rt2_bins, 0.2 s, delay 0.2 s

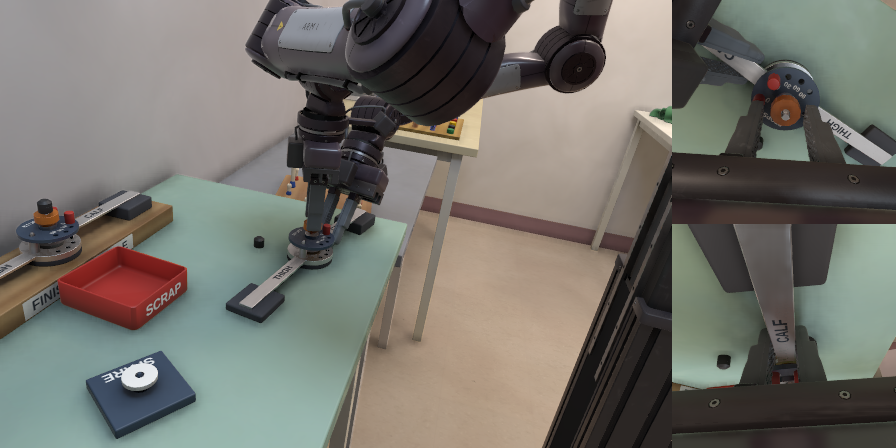R 365 -40 861, 12 57 -81, -98 21 0, 18. L 377 13 912, 0 1 -100, -39 92 1, 36. Base. Camera 173 656 1224, 23 -87 -43, -95 -30 11

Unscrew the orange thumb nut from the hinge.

0 128 128 128 128 128 128 255 128 128 128 128 128 55 171 128 128 128
